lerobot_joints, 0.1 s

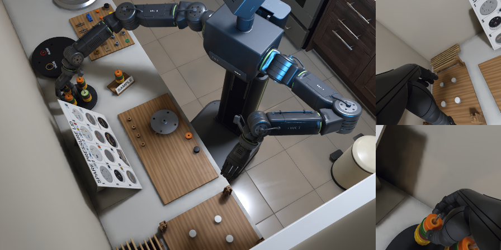R joints 70 64 -83 54 100 -36 10, 609 -529 105, 10 26 -96, 94 -35 0, 27, tips 12 19 105, 20 59 106, 5 58 105, -9 36 47, -18 35 43. L joints 138 70 -126 123 79 -67 54, 482 278 316, 0 0 -100, -100 0 0, 81, tips 13 10 103, 18 -89 104, 3 -90 105, -11 -90 102, -24 -88 86. Torso joints 738. Base. Camera 969 443 1515, -37 -28 -88, -63 77 2
{"right_j1.pos": 69.8, "right_j2.pos": 64.0, "right_j3.pos": -83.2, "right_j4.pos": 54.4, "right_j5.pos": 100.0, "right_j6.pos": -36.3, "right_j7.pos": 9.8, "right_grip.pos": 33, "right_thumb_x.pos": 12.4, "right_thumb_y.pos": 19.0, "right_thumb_z.pos": 104.5, "right_index_x.pos": 20.3, "right_index_y.pos": 58.7, "right_index_z.pos": 105.6, "right_middle_x.pos": 4.7, "right_middle_y.pos": 58.2, "right_middle_z.pos": 105.1, "right_ring_x.pos": -8.9, "right_ring_y.pos": 36.1, "right_ring_z.pos": 47.3, "right_little_x.pos": -18.3, "right_little_y.pos": 34.9, "right_little_z.pos": 43.0, "left_j1.pos": 138.0, "left_j2.pos": 69.7, "left_j3.pos": -125.6, "left_j4.pos": 123.0, "left_j5.pos": 78.9, "left_j6.pos": -66.9, "left_j7.pos": 54.3, "left_grip.pos": 100, "left_thumb_x.pos": 12.6, "left_thumb_y.pos": 10.3, "left_thumb_z.pos": 103.3, "left_index_x.pos": 17.7, "left_index_y.pos": -89.1, "left_index_z.pos": 104.2, "left_middle_x.pos": 3.3, "left_middle_y.pos": -89.6, "left_middle_z.pos": 105.2, "left_ring_x.pos": -10.5, "left_ring_y.pos": -90.1, "left_ring_z.pos": 102.1, "left_little_x.pos": -23.7, "left_little_y.pos": -87.9, "left_little_z.pos": 85.7, "t1.pos": 737.7, "forward.pos": 0.0, "left.pos": 0.0, "turn_left.pos": 0.0}

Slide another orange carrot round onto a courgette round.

{"right_j1.pos": 72.7, "right_j2.pos": 66.3, "right_j3.pos": -83.5, "right_j4.pos": 58.8, "right_j5.pos": 96.8, "right_j6.pos": -38.7, "right_j7.pos": 13.7, "right_grip.pos": 36, "right_thumb_x.pos": 12.4, "right_thumb_y.pos": 17.5, "right_thumb_z.pos": 104.5, "right_index_x.pos": 20.2, "right_index_y.pos": 59.9, "right_index_z.pos": 105.5, "right_middle_x.pos": 4.7, "right_middle_y.pos": 58.9, "right_middle_z.pos": 105.0, "right_ring_x.pos": -8.2, "right_ring_y.pos": 35.4, "right_ring_z.pos": 47.1, "right_little_x.pos": -18.0, "right_little_y.pos": 34.9, "right_little_z.pos": 43.0, "left_j1.pos": 138.0, "left_j2.pos": 69.8, "left_j3.pos": -125.6, "left_j4.pos": 123.0, "left_j5.pos": 78.9, "left_j6.pos": -66.9, "left_j7.pos": 54.3, "left_grip.pos": 100, "left_thumb_x.pos": 12.6, "left_thumb_y.pos": 10.3, "left_thumb_z.pos": 103.3, "left_index_x.pos": 17.7, "left_index_y.pos": -89.1, "left_index_z.pos": 104.2, "left_middle_x.pos": 3.3, "left_middle_y.pos": -89.6, "left_middle_z.pos": 105.2, "left_ring_x.pos": -10.5, "left_ring_y.pos": -90.1, "left_ring_z.pos": 102.1, "left_little_x.pos": -23.7, "left_little_y.pos": -87.9, "left_little_z.pos": 85.7, "t1.pos": 737.8, "forward.pos": 0.1, "left.pos": 0.1, "turn_left.pos": 0.0}
